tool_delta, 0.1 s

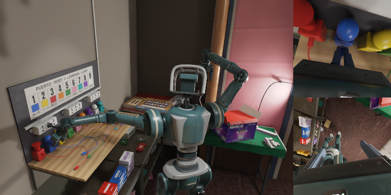R 440 413 1484, 0 100 0, 96 0 29, 110. L -612 767 1140, -52 84 17, 31 0 95, 12. Base. Camera 827, 0 35 94, 100 0 0

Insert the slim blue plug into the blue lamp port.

R500500500 L504500504500500500488 B500500500
